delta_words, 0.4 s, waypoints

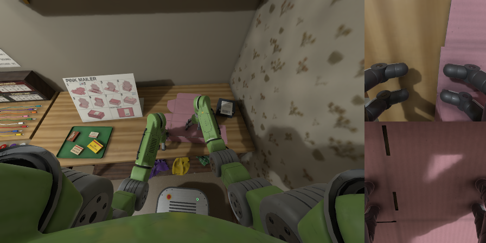R 104 760 443, 0 100 1, -100 0 7, 126, tips 19 -75 146, 18 74 147, -18 74 147, -18 -75 146. L -123 764 332, 0 100 0, 7 0 100, 40, tips 18 28 131, 18 -28 130, -18 -28 131, -18 27 131. Base. Camera 775, 0 84 54, 100 0 0

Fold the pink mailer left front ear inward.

R right 1 down 17 near 3 tipaway 0t499503501i500501501m500501500r500503501 L right 46 up 7 away 15 tipaway 0 open 1t500499500i500500500m500500500r500501500 B500500500
